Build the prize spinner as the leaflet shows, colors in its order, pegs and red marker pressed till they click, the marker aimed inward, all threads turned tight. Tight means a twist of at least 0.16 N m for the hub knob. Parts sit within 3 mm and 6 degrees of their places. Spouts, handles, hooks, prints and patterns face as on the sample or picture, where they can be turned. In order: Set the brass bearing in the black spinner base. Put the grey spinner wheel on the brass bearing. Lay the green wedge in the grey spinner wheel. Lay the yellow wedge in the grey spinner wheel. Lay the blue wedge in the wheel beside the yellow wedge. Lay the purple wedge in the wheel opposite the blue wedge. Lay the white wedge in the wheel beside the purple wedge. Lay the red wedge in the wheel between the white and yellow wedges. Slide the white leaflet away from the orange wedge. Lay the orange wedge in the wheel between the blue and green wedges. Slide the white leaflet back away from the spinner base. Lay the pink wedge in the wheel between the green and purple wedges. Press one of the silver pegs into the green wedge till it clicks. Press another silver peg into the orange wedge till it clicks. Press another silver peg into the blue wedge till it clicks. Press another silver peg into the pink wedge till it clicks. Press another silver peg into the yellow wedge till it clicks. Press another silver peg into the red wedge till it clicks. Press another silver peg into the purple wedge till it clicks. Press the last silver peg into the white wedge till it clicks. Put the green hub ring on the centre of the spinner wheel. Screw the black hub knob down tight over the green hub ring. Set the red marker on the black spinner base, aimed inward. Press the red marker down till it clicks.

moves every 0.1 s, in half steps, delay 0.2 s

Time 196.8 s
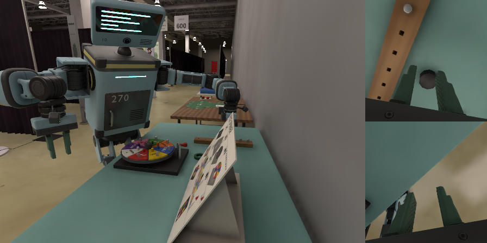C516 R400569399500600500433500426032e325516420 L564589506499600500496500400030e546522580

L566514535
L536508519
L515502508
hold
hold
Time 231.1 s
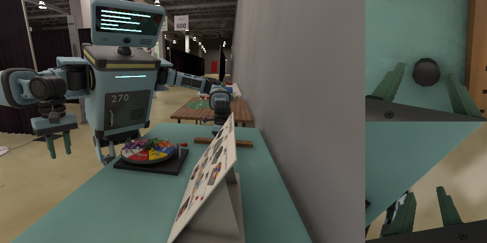C516 R400569399500600500433500426032e325516420 L546605499500600501552499585064e544531574

hold
L500500500499500499460
L500500500500500500460
L500500500500500500460
L500500497500500500460
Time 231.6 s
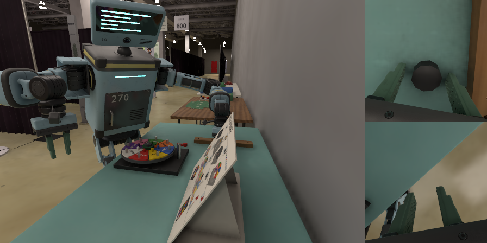C516 R400569399500600500433500426032e325516420 L546606499501600500552500585047e544531574

L500498500
L500490500
L500478500
L500466500
L500458500
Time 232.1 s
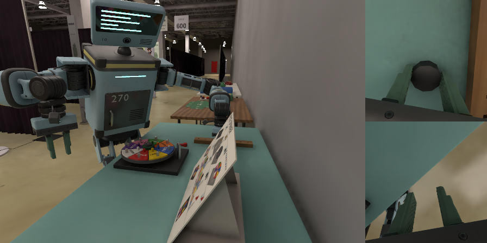C516 R400569399500600500433500426032e325516420 L546604499501600500552500585041e545531574

L500472500
L500490500
hold
hold
L483494495e501492496
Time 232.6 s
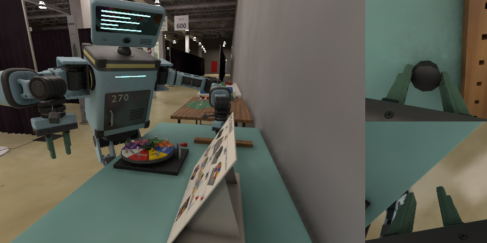C516 R400569399500600500433500426032e325516420 L546598499501600500552499585041e545528575

L460486488e502492489
L429476477e502496477
L406470469e500498465
L396460466499500501500e498496455
L393456466e496494448
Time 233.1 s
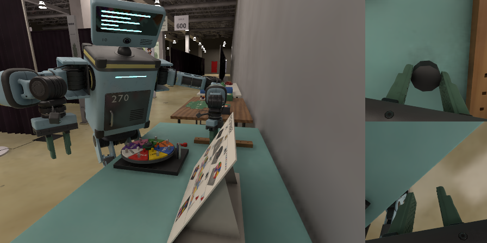C516 R400569399500600500433500426032e325516420 L532593494501600500552499585041e545527570

L394454469e494494438
L396450468e489490431
L395446467e486488423
L396444468e480486417
L394456469e471490412
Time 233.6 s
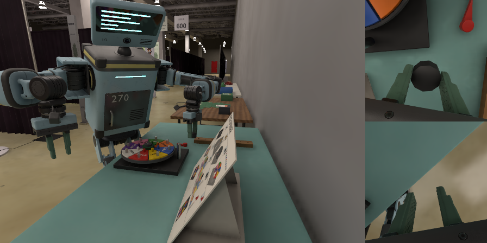C516 R400569399500600500433500426032e325516420 L504580486501600499552500585041e543525552

L391468466e463492407
L386488465500502500500e453500403
L388508466e444512407
L392522467e438518414
L399534471e437524427
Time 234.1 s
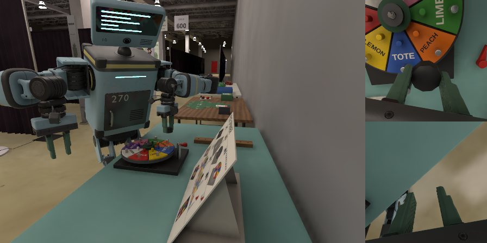C516 R400569399500600500433500426032e325516420 L474574476502600500553499585041e532524527

L422532478
L451522486
L478512494
hold
L500500500
